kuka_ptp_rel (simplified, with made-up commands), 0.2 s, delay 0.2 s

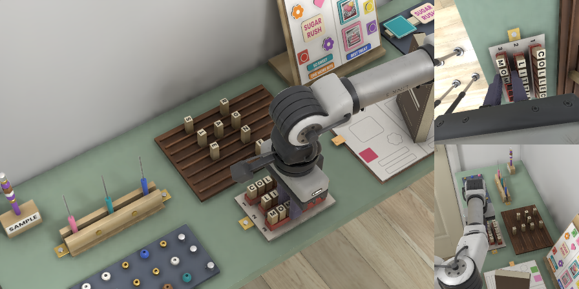R joints 50 100 -91 120 -81 85 -10, 651 76 788, -1 -1 -100, 99 -17 0, 19. Torso joints 497. Camera 247 573 1769, 46 -40 -79, -67 -74 -2

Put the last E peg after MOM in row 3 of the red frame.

PTP_REL {A1 0.10, A2 0.49, A3 0.83, A4 -0.10, A5 0.83, A6 0.49, A7 -0.12}
GRIP(25.6)
